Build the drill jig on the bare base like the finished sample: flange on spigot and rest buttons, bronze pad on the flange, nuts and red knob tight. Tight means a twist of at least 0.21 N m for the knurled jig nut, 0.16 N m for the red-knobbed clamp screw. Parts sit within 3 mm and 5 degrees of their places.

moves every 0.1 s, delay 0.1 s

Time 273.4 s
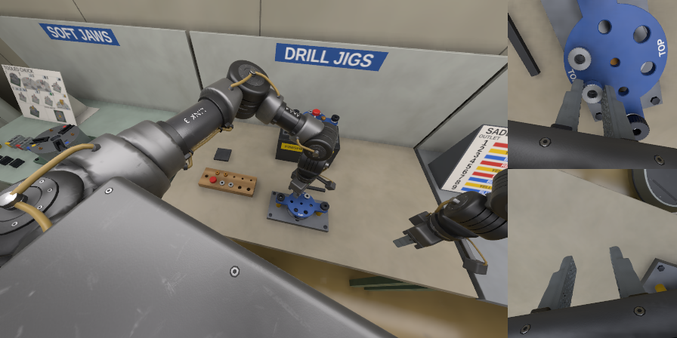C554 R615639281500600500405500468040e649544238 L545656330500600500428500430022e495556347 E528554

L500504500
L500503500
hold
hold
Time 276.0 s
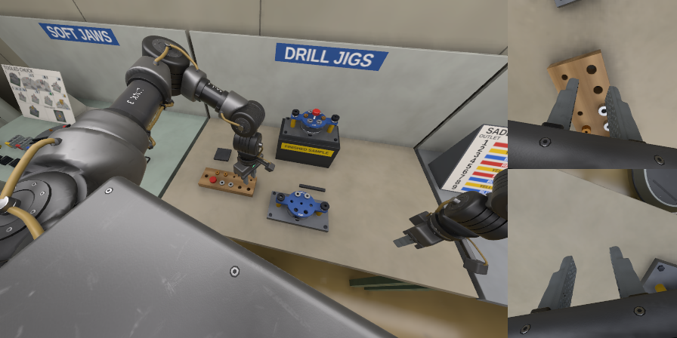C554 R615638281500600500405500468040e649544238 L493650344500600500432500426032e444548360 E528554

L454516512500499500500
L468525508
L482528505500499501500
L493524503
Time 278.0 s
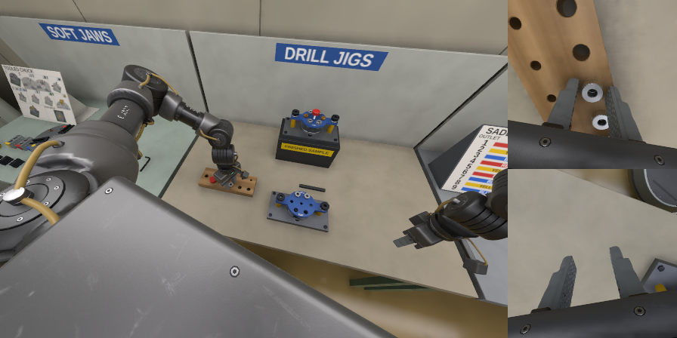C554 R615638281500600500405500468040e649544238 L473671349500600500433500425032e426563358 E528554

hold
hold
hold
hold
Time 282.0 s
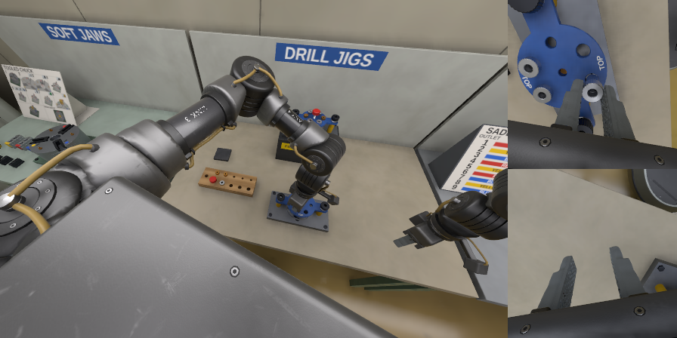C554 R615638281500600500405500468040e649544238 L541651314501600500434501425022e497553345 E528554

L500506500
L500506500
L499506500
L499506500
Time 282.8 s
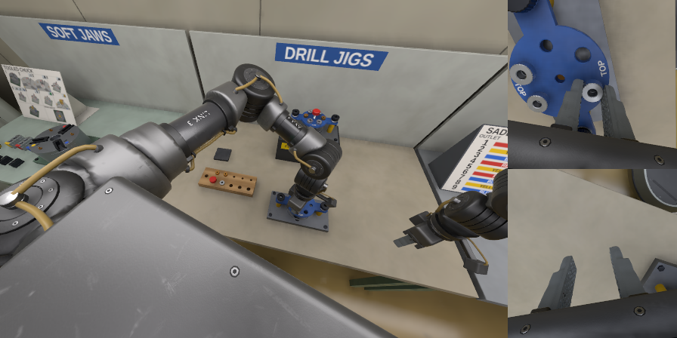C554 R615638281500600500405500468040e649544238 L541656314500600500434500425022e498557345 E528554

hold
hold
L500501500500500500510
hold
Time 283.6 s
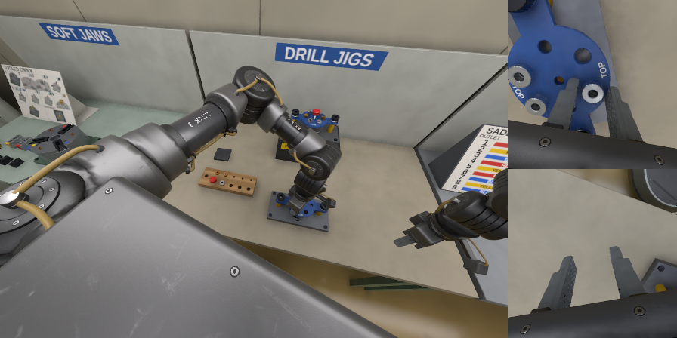C554 R615638281500600500405500468040e649544238 L541657314500600500434500425032e498558344 E528554

L496480502
L490469505500499501500
L476469511500498500500
L461480518e462479522
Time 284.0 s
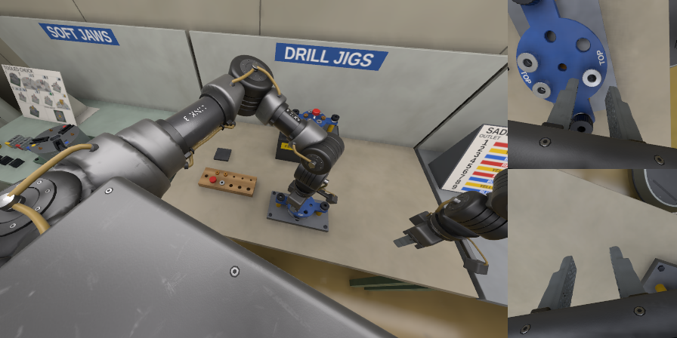C554 R615638281500600500405500468040e648544238 L539649315499600500434500425032e496553346 E528554

L449494524499497500500
L445501527
L445504527499497500500
L445505526500497500500
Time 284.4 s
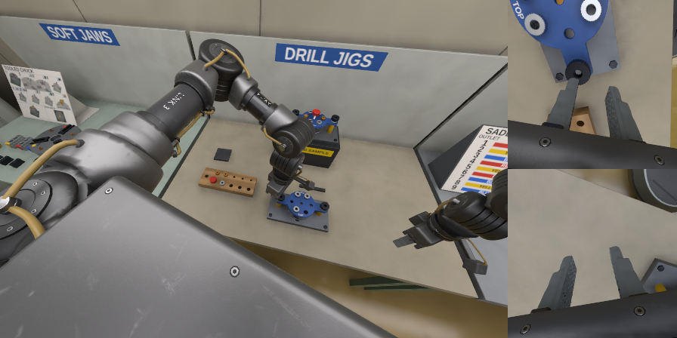C554 R615639281500600500405500468040e649544238 L521647324500600500436500423032e480548354 E528554

L445505526500497501500
L446505525500497501500
L446505526500497501500e439498507
L446505526500497500500e438498502
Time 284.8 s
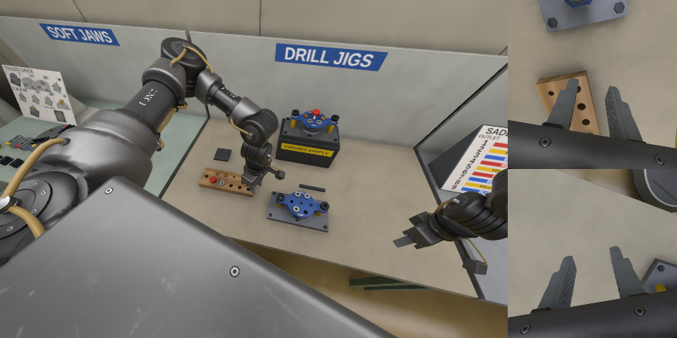C554 R615639281500600500405500468040e649544238 L500649334500600499440499420032e457549360 E528554

L445504527500497500500e436498499
L445505526500497500500e436501494
L447504526501497500500
L448510524
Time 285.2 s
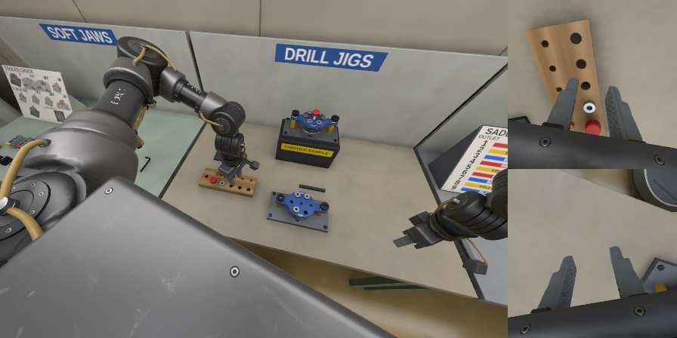C554 R615638281500600500405500468040e649544238 L479650344500600499443500418032e433548360 E528554

L457514521500498500500
L469524515
L483528508e485521495
L494524504e496523497
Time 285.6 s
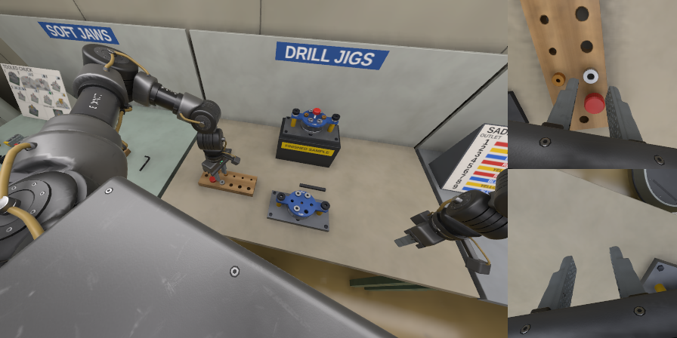C554 R615637281500600500405500468040e649544238 L464656351500600499445499417032e415551356 E528554

L499516501
L500508500
hold
hold
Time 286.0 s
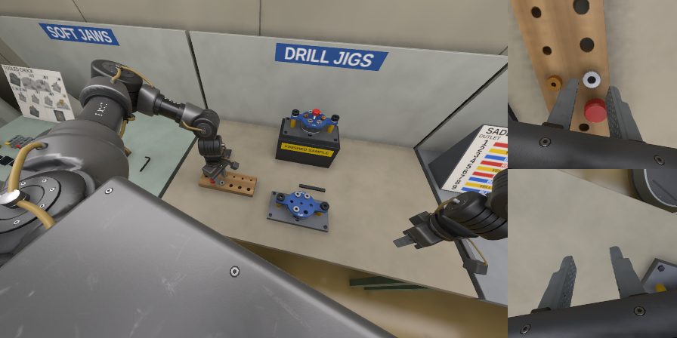C554 R615639281500600500405500468040e649544238 L463663351500600499444499417032e413558355 E528554

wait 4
L501500500
hold
hold
hold
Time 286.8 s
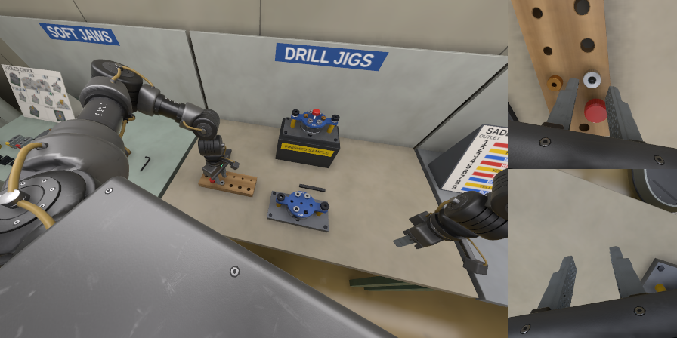C554 R615638281500600500405500468040e649544238 L463662351500600499445499417032e414558355 E528554

L500504500
L500509500501500500500
L499515500
L499518499
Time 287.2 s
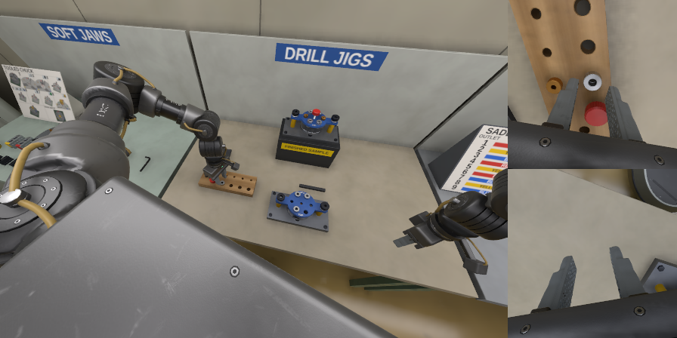C554 R615638281500600500405500468040e649544238 L464664351500600500445500417032e414559355 E528554

L500517499
L500513500
L500507500
hold
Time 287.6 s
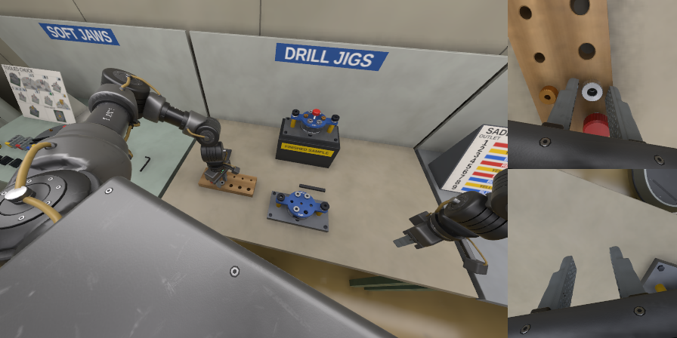C554 R615638281500600500405500468040e649544238 L463670351500600500445500417032e415563355 E528554

hold
L500500500500500500467
hold
hold
hold
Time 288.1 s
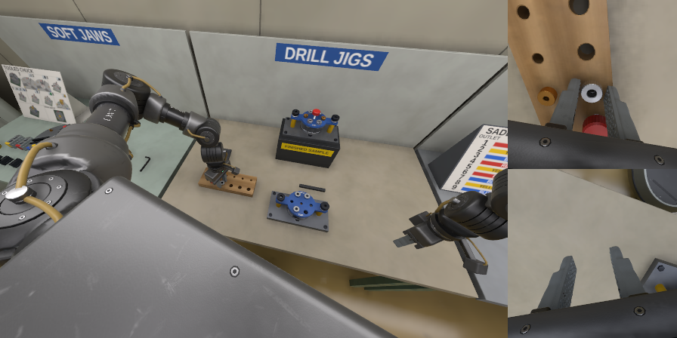C554 R615638281500600500405500468040e649544238 L463671351500600500445500417023e415564355 E528554

hold
hold
L500493500
L500486500
L501474500
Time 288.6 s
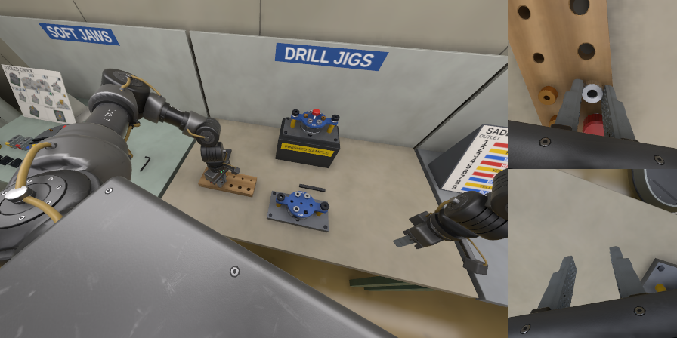C554 R615638281500600500405500468040e649544238 L463670351500600500445500417023e415563355 E528554

L503466498
L515460493
L527461487e523475509
L542468481e542480513
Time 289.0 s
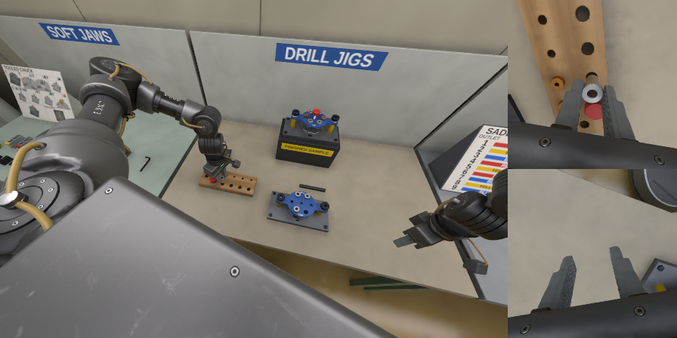C554 R615638281500600500405500468040e649544238 L467657350500600500445501417023e414557355 E528554

L550478477e554487514
Re500499500 L555485475e561492511
L555487475e562492508
L555486475e562491504
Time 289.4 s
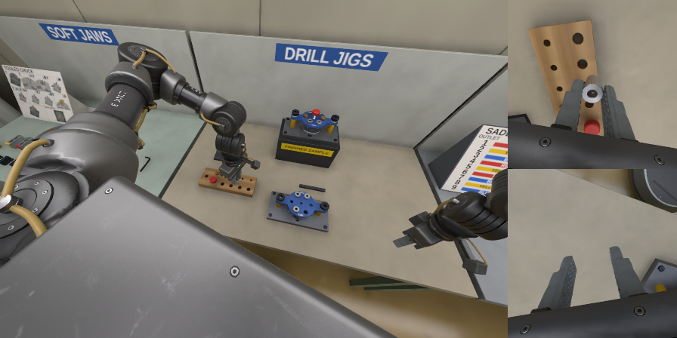C554 R615639281500600500405500468040e649544238 L485649342499600500445500417023e432551360 E528554

L555486475
L554486474
L555485475
L555486475
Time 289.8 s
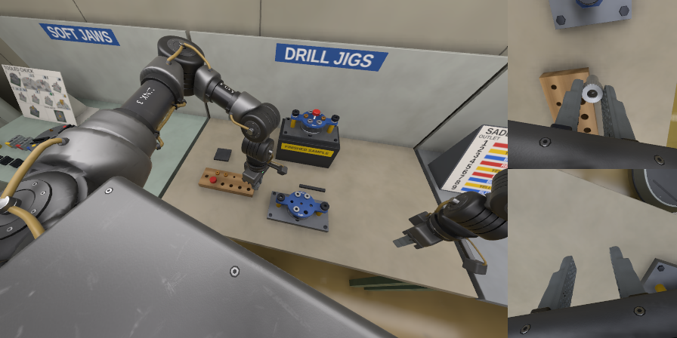C554 R615639281500600500405500468040e649544238 L506643332500600500445500417023e456548360 E528554

L554487475
L554487475500500499500e554490482
L554486475e553487478
L554487475e555480472
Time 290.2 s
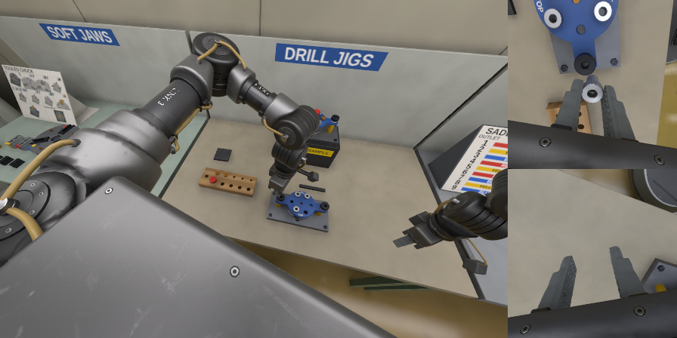C554 R615639281500600500405500468040e649544238 L526638323500600500445500417023e478545354 E528554

L554490475e551483471
L548501478e544495473
L538515482
L524527490
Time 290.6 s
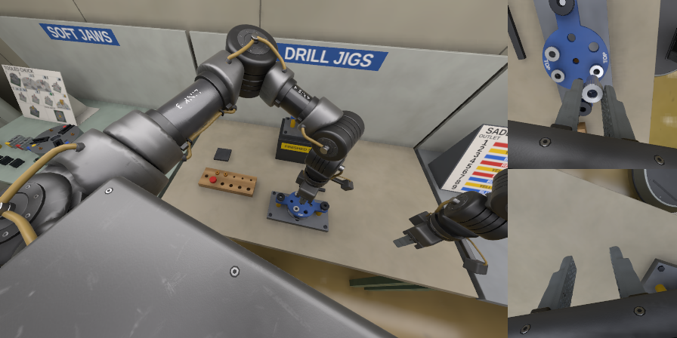C554 R615638281500600500405500468040e648544238 L545636314500600500445500417023e497540344 E528554

L512533495
L504531499
L501523499e502522499
L500512500e499515501
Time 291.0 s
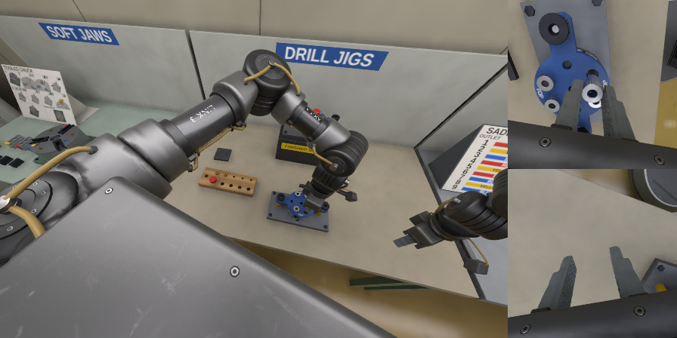C554 R615638281500600500405500468040e649544238 L551648312500600500445500417023e505548339 E528554

hold
hold
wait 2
L499500500
L499502500499500501500
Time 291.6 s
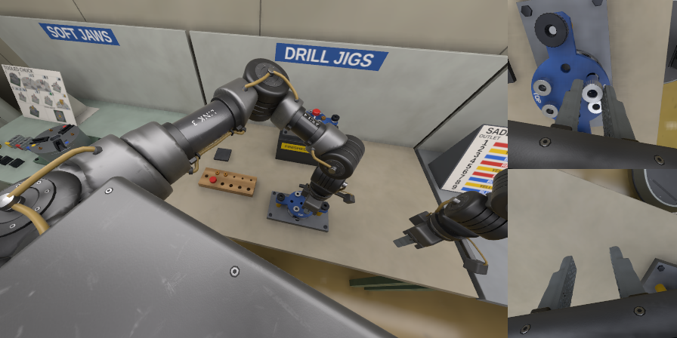C554 R615638281500600500405500468040e649544238 L551650312500600500445501417023e505552340 E528554

L499504500
L499506500
L499506500
L500506500
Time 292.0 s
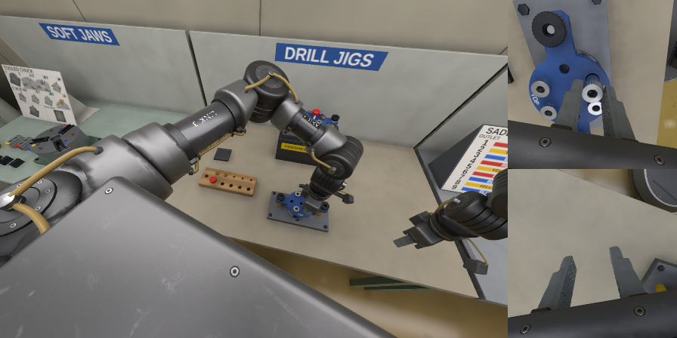C554 R615638281500600500405500468040e649544238 L550651312499600500445499417023e505553340 E528554

L499506500
L499506500
L499506500
L499506500
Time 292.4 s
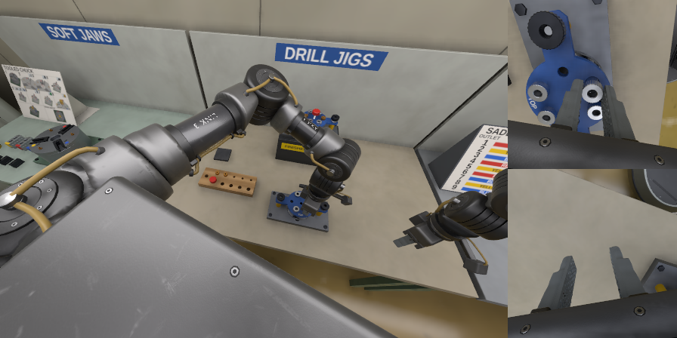C554 R615638281500600500405500468040e649544238 L550654312500600500445500417023e505555340 E528554

L499506500
L500506500
L500505500
L499505500
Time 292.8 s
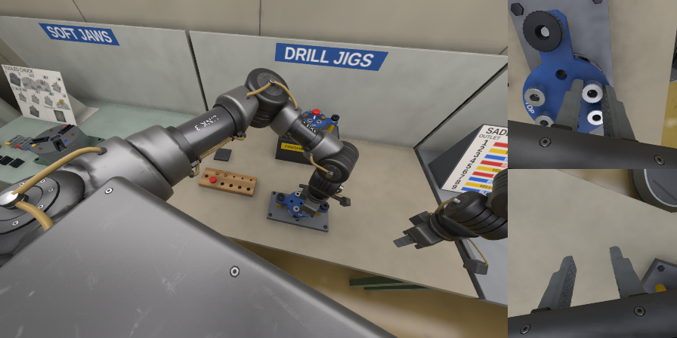C554 R615638281500600500405500468040e649544238 L550656312499600499445499417023e505557339 E528554

L499504500
hold
hold
L499500500500500500510
hold
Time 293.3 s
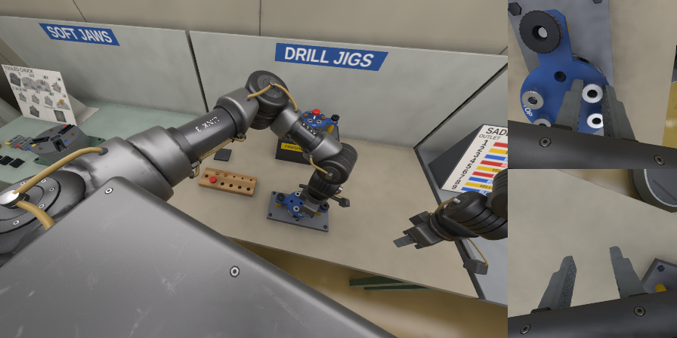C554 R615638281500600500405500468040e649544238 L550657312500600500445499417023e505558339 E528554

hold
hold
hold
L501494500
L499486501501500499500
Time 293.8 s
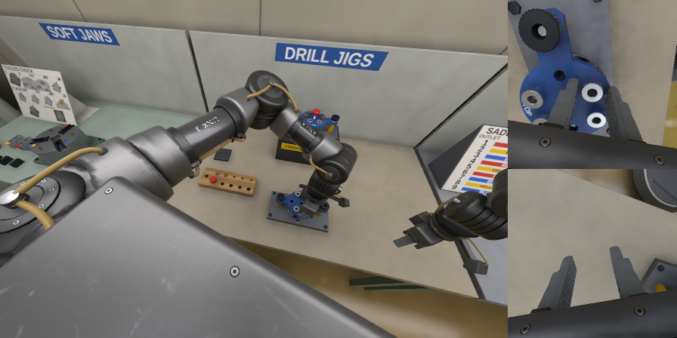C554 R615638281500600500405500468040e649544238 L550657312500600500445499417033e505558339 E528554

L493473504501498499500
L484467509500496500500
L470473519500493500500
L457487526500490500497
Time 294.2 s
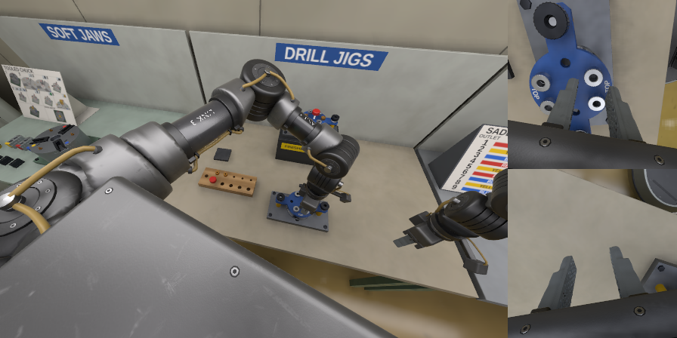C554 R615638281500600500405500468040e648544238 L548649313500600500447501415033e502552342 E528554

L449498531500488500500
L448502533500487501500
L448504532499488501500
L448505531500488501500
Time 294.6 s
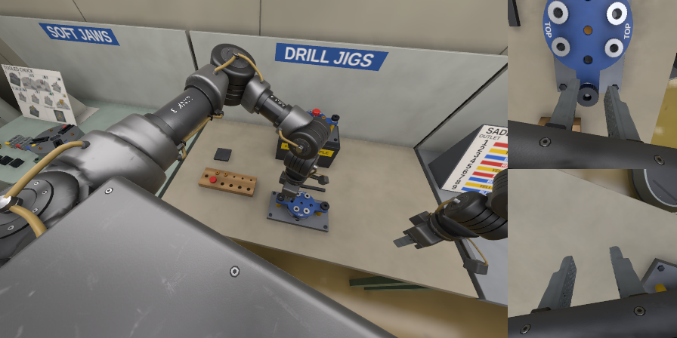C554 R615638281500600500405500468040e649544238 L531646324501600501459501409030e485549352 E528554

L448504531500488500500e442500517
L448504532500487500500e442499513
L448504533500487500500e441498510
L448504531500488500500e442498506
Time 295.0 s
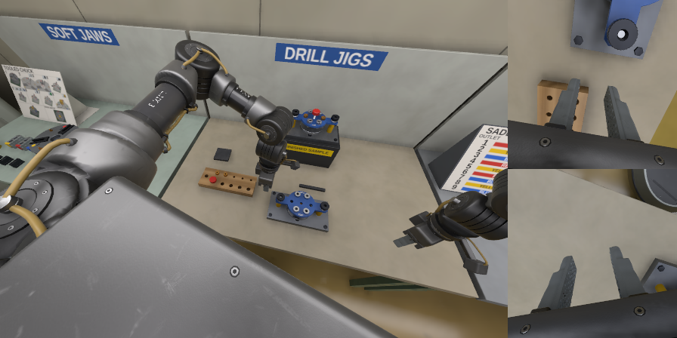C554 R615638281500600500405500468040e649544238 L511648336500600500475500403030e462550359 E528554

L448504531500488500500
L448504532500488500500
L448505532500488500500
L449504532500488501500
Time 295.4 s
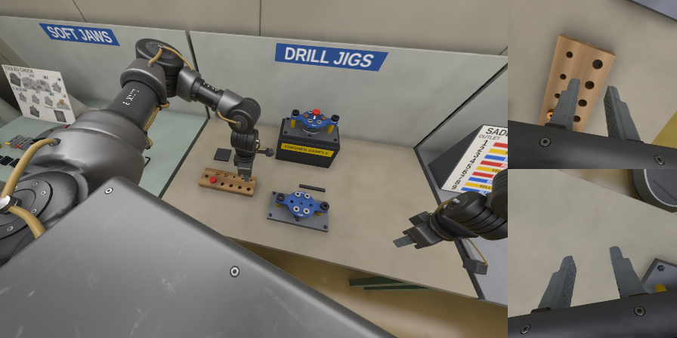C554 R615639281500600500405500468040e649544238 L491650348500600500491500400030e440550360 E528554

L450506531500488501500
L454510529500489500500
L464520522500491500500
L476527514501494500500e487512496
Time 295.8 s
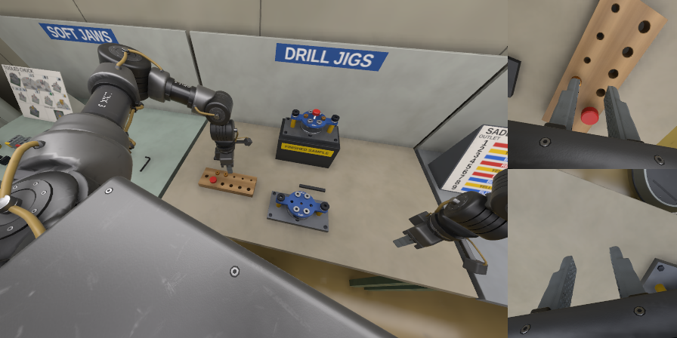C554 R615639281500600500405500468040e649544238 L473652360500600500506500400030e420551357 E528554

L489527506e498513499
L496520503
L500511501500500500500
hold
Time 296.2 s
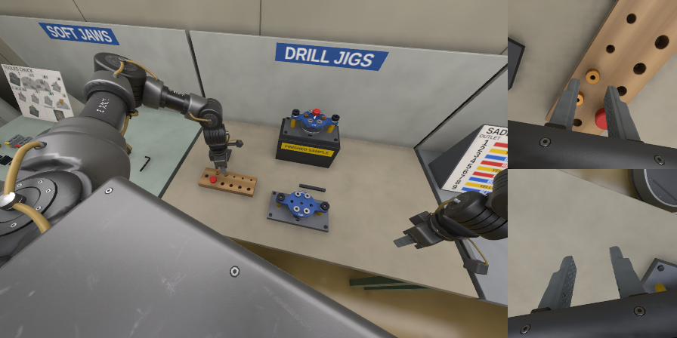C554 R615638281500600500405500468040e649544238 L466661363500600500511500401030e417555356 E528554

hold
L500500499
hold
hold
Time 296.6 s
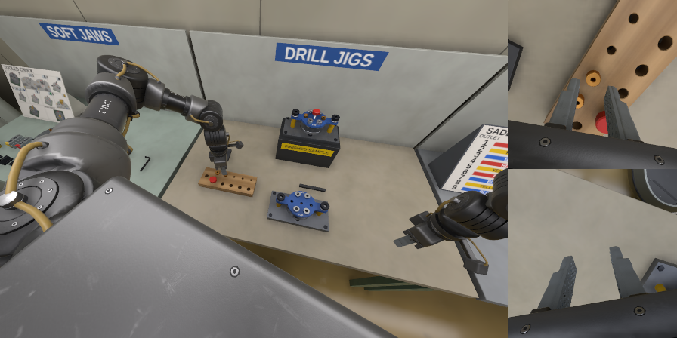C554 R615638281500600500405500468040e649544238 L466662364500600500511500401030e417556356 E528554

L501504500
L501509500
L501515499
L500518499
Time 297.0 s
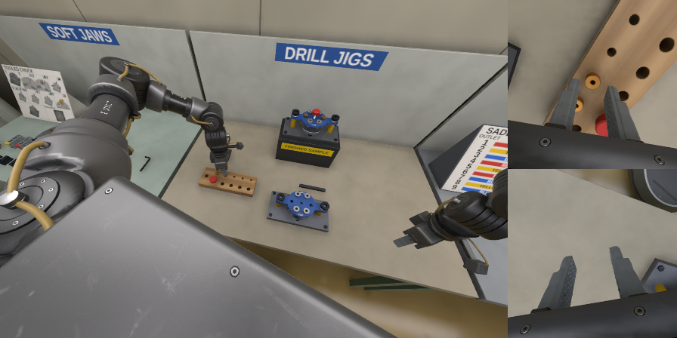C554 R615638281500600500405500468040e649544238 L466664364500600500511500401030e418557356 E528554

L500517500
L500514500
hold
hold
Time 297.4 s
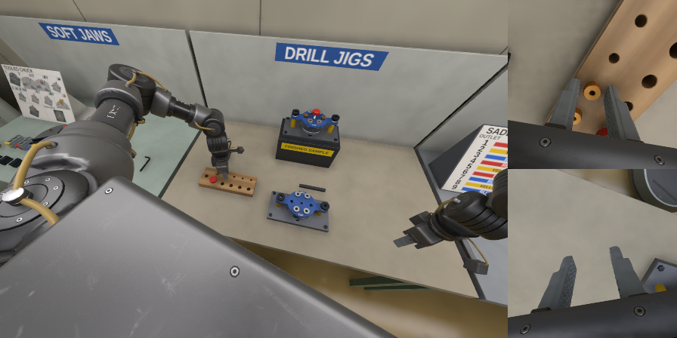C554 R615638281500600500405500468040e649544238 L466670363500600500511500401030e419561356 E528554

hold
L500500500500500500470
hold
hold
hold
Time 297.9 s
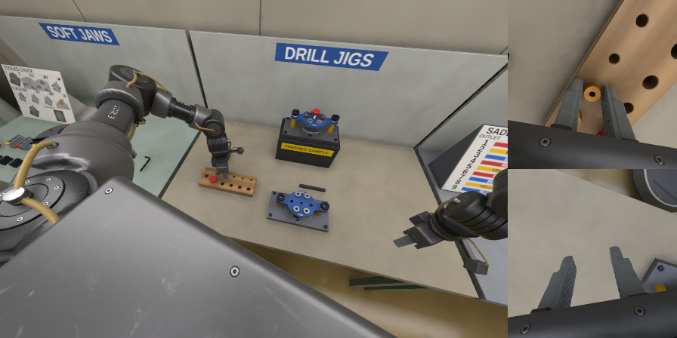C554 R615638281500600500405500468040e649544238 L466671364500600500511500401019e420562356 E528554

hold
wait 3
L500493499
L500485499
L501473499500499500500
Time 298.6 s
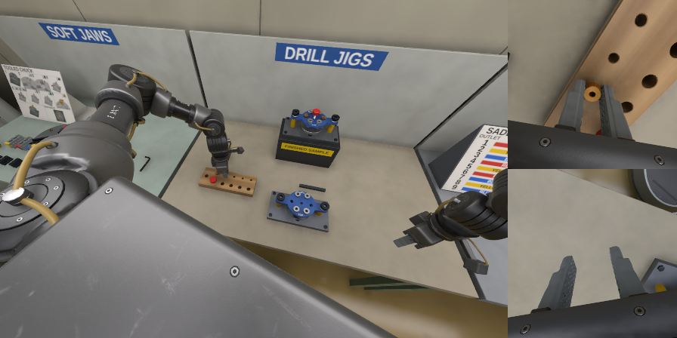C554 R615638281500600500405500468040e649544238 L466669363500600500511500401018e419562356 E528554

L505466497500498500500
L519464490500494500500
L535467483499489500500e526481508
L548474477499485501500
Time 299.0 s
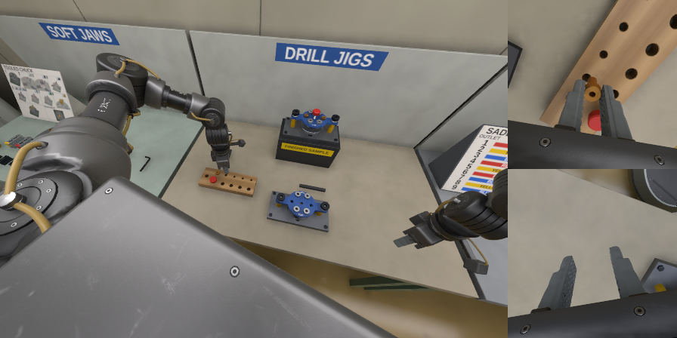C554 R615638281501600500405500468040e649544238 L471657361501600500516500401018e418555357 E528554

L553480474499483501500
L555485472500482500500
L554486472500482500500
L555486472500482500500
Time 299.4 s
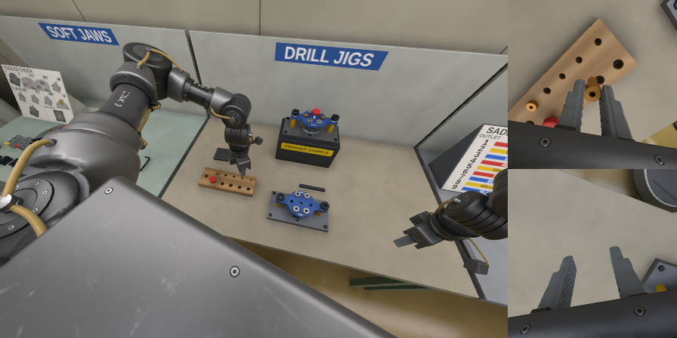C554 R615638281500600500405500468040e648544238 L490650352500600500538500407018e435551360 E528554

L555485473499482500500
L556485473500481500500e558492496
L555485473500481500500
L555485472500482500500e559486488
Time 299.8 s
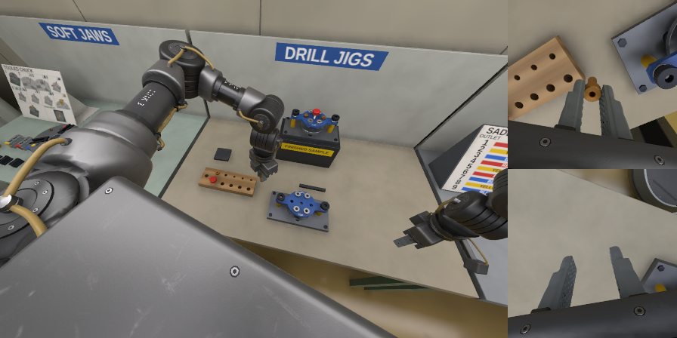C554 R615638281500600500405500468040e649544238 L511644341500600500559500419018e457550360 E528554

L555485472500482499500e559484483
L555485473500482500500e558485480
L554485472500482500500e556485476
L555486473500482500500e554485473
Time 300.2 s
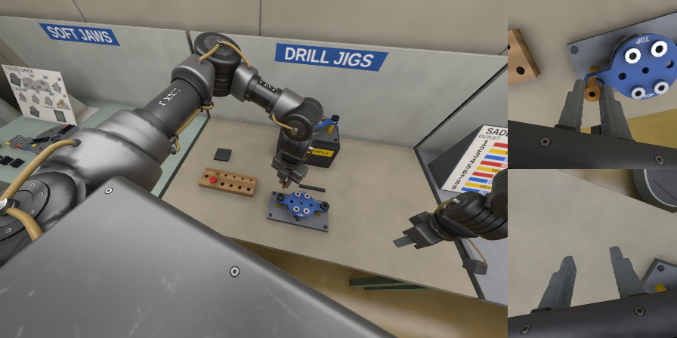C554 R615639281500600500405500468040e649544238 L532639331499600500576500435018e479545354 E528554

L554489473500482499500e550488471
L548499476500484499500
L540512480500487499500
L526526487500491500500
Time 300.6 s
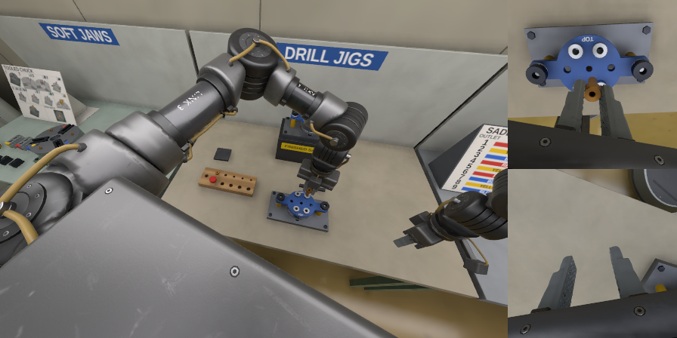C554 R615638281500600500405500468040e649544238 L551636321500600500589500454018e498541344 E528554

L514534494500495500500
L505532498500498499500
L501523500
L499512500
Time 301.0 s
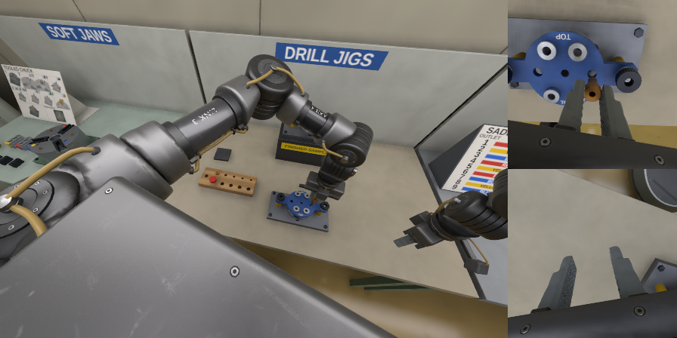C554 R615638281500600500405500468040e649544238 L557647319500600500592500460018e506550338 E528554

hold
hold
hold
L500500500
L500502501500500501500
